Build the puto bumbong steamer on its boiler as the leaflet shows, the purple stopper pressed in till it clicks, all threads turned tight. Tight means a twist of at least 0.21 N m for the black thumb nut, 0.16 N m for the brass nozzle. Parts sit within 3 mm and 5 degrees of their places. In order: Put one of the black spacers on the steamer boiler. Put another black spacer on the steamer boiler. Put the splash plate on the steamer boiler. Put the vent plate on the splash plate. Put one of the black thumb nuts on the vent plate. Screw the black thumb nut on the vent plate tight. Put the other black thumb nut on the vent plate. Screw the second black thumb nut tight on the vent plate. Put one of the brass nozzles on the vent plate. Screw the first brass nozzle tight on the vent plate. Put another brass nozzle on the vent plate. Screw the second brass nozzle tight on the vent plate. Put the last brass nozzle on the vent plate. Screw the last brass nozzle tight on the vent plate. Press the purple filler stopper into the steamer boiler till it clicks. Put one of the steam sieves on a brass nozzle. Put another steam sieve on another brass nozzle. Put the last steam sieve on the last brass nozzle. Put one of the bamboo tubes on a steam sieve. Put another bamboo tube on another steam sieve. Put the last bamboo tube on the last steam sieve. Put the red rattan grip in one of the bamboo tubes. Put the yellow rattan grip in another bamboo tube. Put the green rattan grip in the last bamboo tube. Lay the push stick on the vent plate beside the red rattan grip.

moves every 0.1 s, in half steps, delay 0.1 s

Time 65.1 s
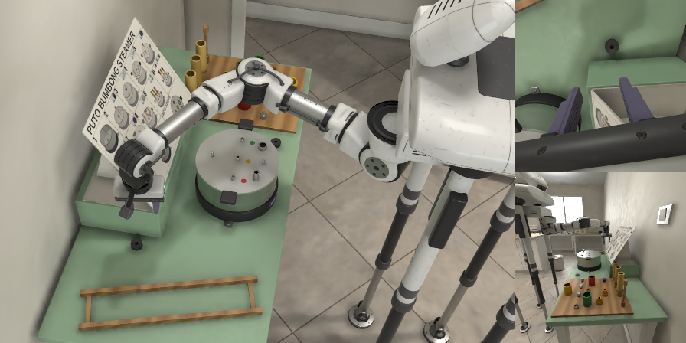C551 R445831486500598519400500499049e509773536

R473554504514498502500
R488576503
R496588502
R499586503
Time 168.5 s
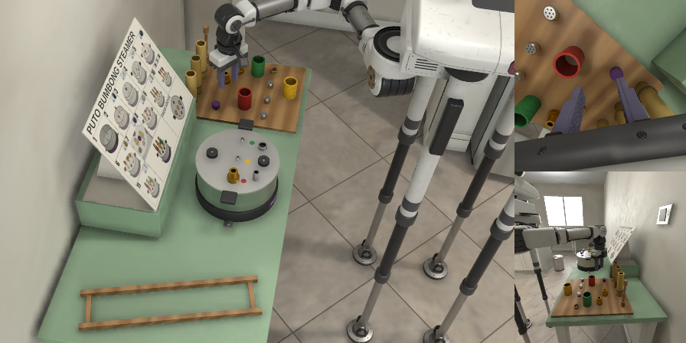C551 R495843618500600500435500424042e580788654

R493520585500446500500
R493516574501452502500
R496516562501458502500
R497520550503468501500
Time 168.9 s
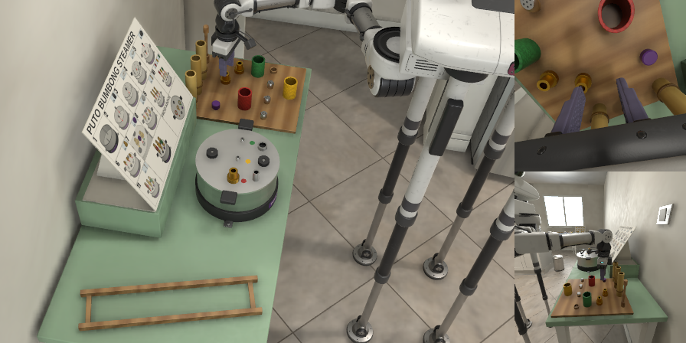C551 R494847636500600499469499405042e584790655

R496522539502476499500
R498524523500484500500
R501524511500492500500
R500516504
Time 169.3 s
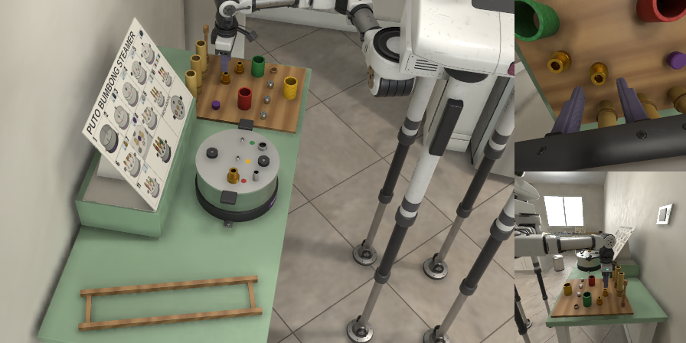C551 R494852643500600499485499401042e584792655

hold
hold
hold
hold
R499516498
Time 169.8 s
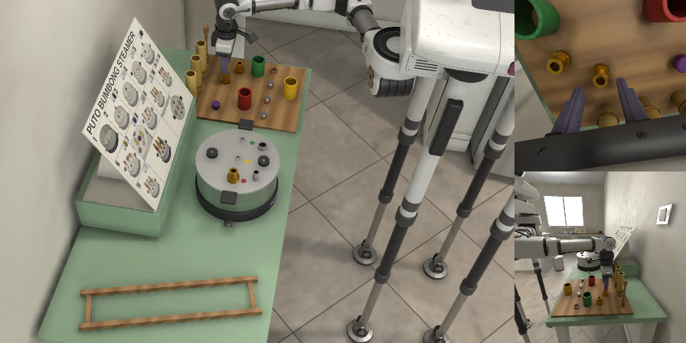C551 R494853643500600500485500401042e584792655

R499532498
R499542498
R500540500
R500532500
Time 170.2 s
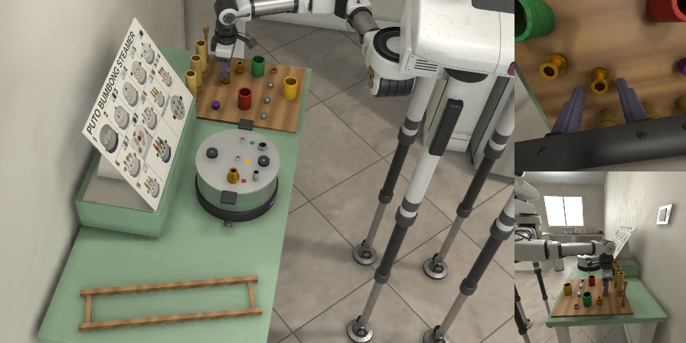C551 R494860643500600500485500401042e584796654

R500522500
R500510500
hold
hold
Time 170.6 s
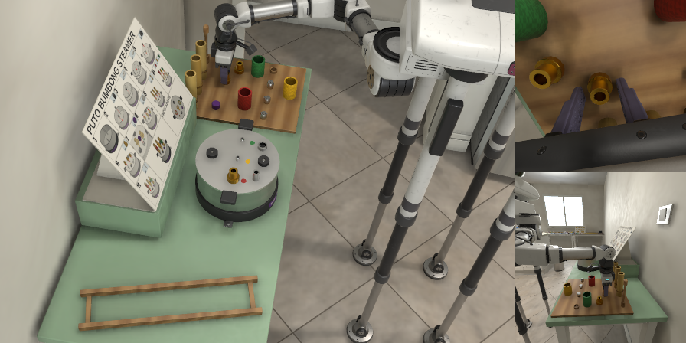C551 R494864643500600500485500401042e584797654

R500500500501500502460
R500500500501500502460
R500500500500500500460
hold
